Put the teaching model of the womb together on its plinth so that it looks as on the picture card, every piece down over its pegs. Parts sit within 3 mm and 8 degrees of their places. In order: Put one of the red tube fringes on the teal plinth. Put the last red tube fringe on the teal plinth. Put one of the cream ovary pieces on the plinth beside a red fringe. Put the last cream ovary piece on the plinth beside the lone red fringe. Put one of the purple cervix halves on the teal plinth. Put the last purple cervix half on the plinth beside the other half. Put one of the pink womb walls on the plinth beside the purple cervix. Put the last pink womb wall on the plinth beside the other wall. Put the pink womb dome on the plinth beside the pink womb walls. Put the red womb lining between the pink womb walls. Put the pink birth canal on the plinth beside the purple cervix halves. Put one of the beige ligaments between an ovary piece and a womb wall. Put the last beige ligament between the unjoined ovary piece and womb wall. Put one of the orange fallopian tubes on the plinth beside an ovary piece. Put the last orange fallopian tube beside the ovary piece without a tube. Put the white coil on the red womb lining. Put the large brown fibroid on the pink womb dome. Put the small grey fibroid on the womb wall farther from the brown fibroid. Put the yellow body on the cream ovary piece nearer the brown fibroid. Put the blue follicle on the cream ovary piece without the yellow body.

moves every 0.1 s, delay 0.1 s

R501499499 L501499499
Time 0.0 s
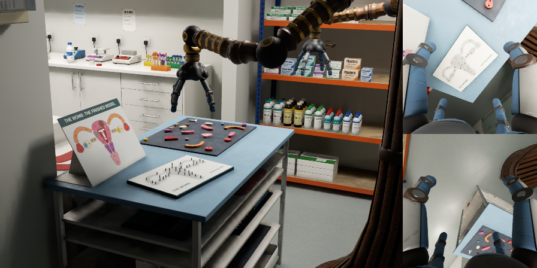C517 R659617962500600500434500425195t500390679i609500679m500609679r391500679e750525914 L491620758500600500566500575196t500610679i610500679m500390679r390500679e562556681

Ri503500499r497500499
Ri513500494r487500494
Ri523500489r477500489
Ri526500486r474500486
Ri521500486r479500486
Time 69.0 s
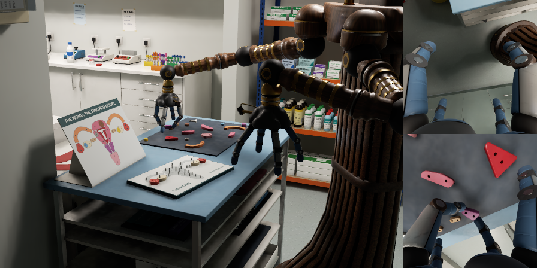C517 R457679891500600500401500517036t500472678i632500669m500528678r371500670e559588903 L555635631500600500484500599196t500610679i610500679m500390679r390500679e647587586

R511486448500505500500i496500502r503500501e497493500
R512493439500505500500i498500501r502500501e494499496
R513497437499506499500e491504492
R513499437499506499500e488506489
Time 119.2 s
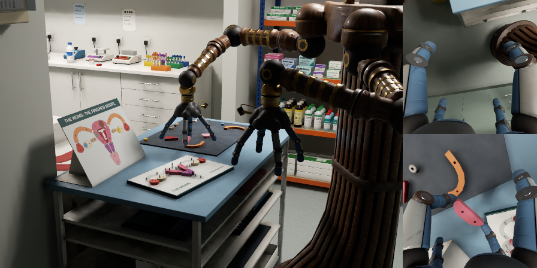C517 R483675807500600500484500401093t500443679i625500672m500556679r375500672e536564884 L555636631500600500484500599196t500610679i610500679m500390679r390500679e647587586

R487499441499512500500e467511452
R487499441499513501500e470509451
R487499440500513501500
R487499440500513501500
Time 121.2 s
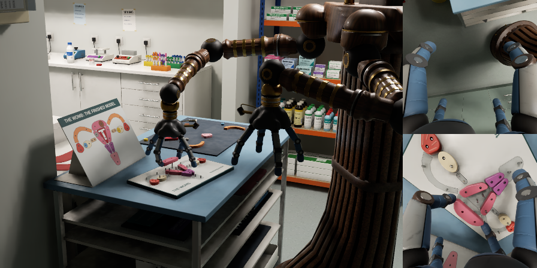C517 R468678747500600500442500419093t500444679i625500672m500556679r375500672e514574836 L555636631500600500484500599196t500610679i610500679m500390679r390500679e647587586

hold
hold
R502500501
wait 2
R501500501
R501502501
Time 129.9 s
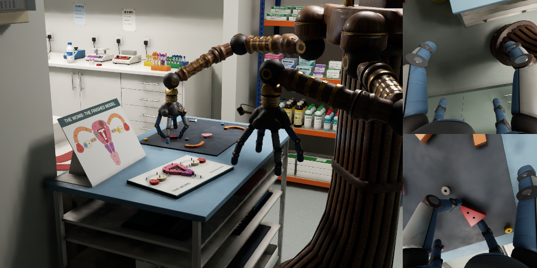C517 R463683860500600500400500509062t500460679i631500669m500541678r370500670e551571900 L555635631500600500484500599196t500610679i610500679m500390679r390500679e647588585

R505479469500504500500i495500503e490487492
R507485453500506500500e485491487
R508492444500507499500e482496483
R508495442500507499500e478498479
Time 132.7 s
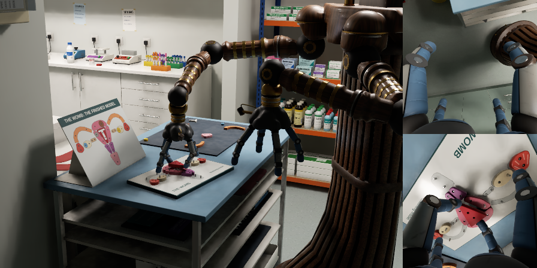C517 R477679740500600500419500559062t500460679i626500672m500542679r374500672e513576833 L556636631500600500484500599196t500610679i610500679m500390679r390500679e647587585

hold
hold
R501500501
R501502501
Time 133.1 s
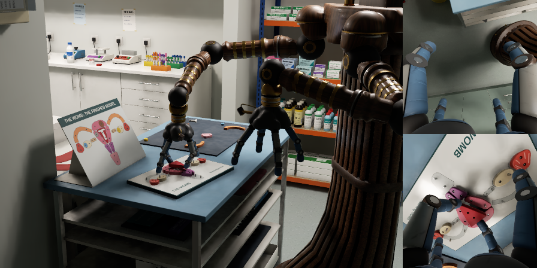C517 R478679740500600500419500559062t500460679i626500672m500542679r374500672e513576833 L556635631500600500484500599196t500610679i610500679m500390679r390500679e647587585

R501504501500501500500
R500505501
R500504501t500503499m500492497r501500500
hold
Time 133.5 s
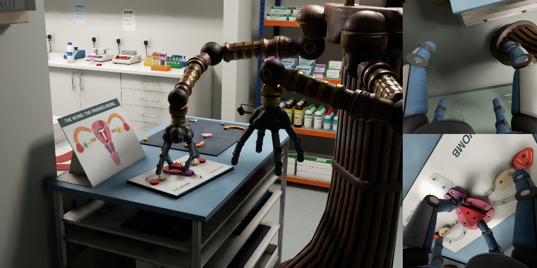C517 R477682740500600500420500560062t500460679i626500672m499541679r374500672e513578833 L555636631500600500484500599196t500610679i610500679m500390679r390500679e647587585

hold
hold
hold
hold
R502499502
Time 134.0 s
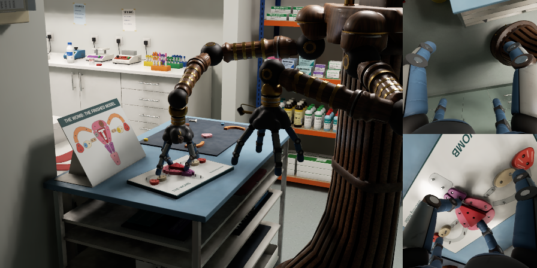C517 R477682740500600500420500560062t500460679i626500672m499541678r375500672e514578833 L555636631500600500484500599196t500610679i610500679m500390679r390500679e647587585

hold
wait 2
Rt500502499m500497499
Rt500499500m500499500
Rm500501500
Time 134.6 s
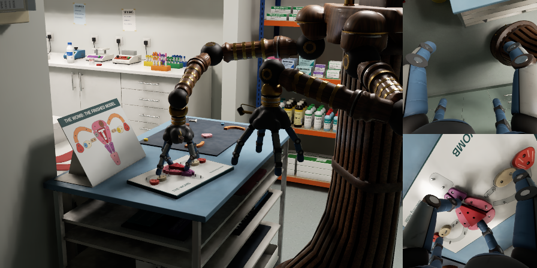C517 R478682740500600500420500560063t500459679i626500672m500542678r375500672e514578833 L555636631500600500484500599196t500610679i610500679m500390679r390500679e647587585

Rt500498500m500502500
Rt500498500m500502500
Rt500497500m500503500
Rm500502500
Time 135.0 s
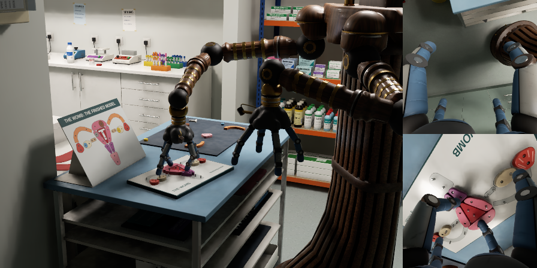C517 R478682740500600500420500560069t500456679i626500672m500545679r375500672e514578833 L556636631500600500484500599196t500610679i610500679m500390679r390500679e647587585

Rm500501500
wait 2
R501492501t500501500i520500485m500499500r479500486e499493498
R501485504500499500500t500505498i518500487m500493498r482500488
R504480517500494500500t500511496i507500495m500485495r493500495
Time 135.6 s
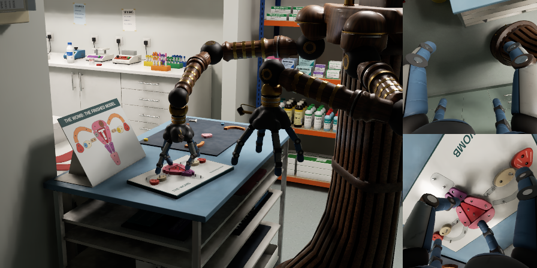C517 R478678741500600500420500559067t500457678i640500662m500543678r360500662e513575834 L555636631500600500484500599196t500610679i610500679m500390679r390500679e647588585

R509480533500488500500t500501501i506500495m500500501r494500495
R511485549500483500500t500500501i503500497m500499501r496500497e510486543
R514492559500479499500t500495502i505500496m500507503r495500496e514488548
R514497563500478499500e519491552
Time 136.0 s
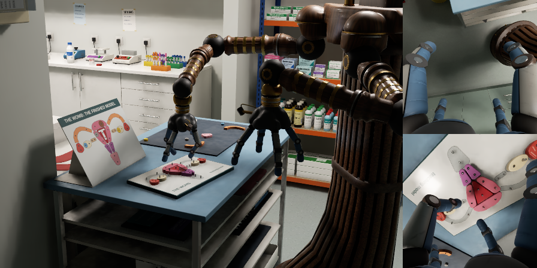C517 R482672760499600500407499538060t500459678i644500658m500539678r355500658e518568853 L556635631500600500484500599196t500610679i610500679m500390679r390500679e647588585

R515499563500477499500e522493551
R515499563500477499500e525492550
R515501563501478499500e528493548
R515500563501478499500e530491545
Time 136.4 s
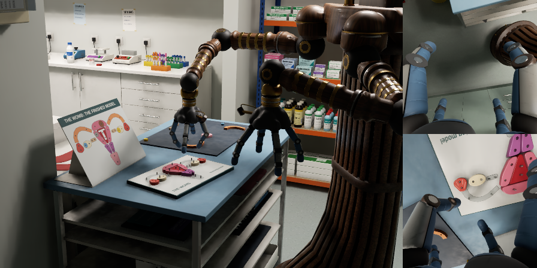C517 R489672787499600500400499503065t500457679i646500657m500542679r354500658e530564876 L556636631500600500484500599196t500610679i610500679m500390679r390500679e647588585

R515499563500477499500e532489542
R515499563500477499500e535488541
R515500563501478500500e536490537
R514500563501478500500e538490535
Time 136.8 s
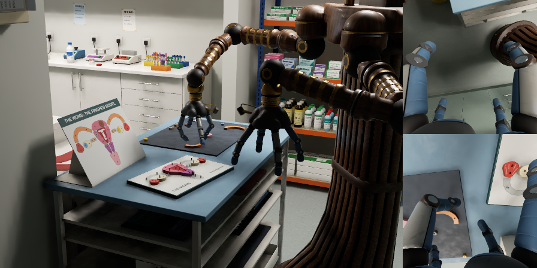C517 R495672815499600500405499468065t500457679i646500658m500542679r354500658e547559896 L556636631500600500484500599196t500610679i610500679m500390679r390500679e647588585

R515500563500478499500e540489533
R515500562500478499500e540489529
R515500562501477500500e540490526
R515500562501477500500e540491523
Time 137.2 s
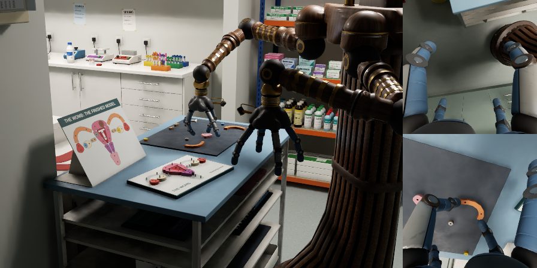C517 R502672843500600500422499437065t500457679i646500658m500542679r354500658e566554910 L556635631500600500484500599196t500610679i610500679m500390679r390500679e647588585

R514500561500478500500e538491519
R514505557500479500500e535495516
R513508552501481500500
R509510536501487500500
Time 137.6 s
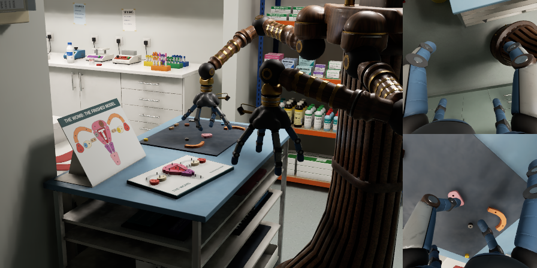C517 R507674868500600499447499415065t500457679i646500658m500542679r354500658e583551918 L556635631500600500484500599196t500610679i610500679m500390679r390500679e647588585

R505510519501493500500
R502507507
R501502501
hold
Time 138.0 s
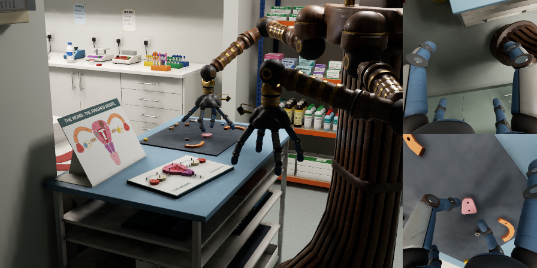C517 R508678873500600500452500412065t500457679i646500658m500542679r354500658e586553919 L555635631500600500484500599196t500610679i610500679m500390679r390500679e647588585

R501498499500500500500
R501499500
hold
hold
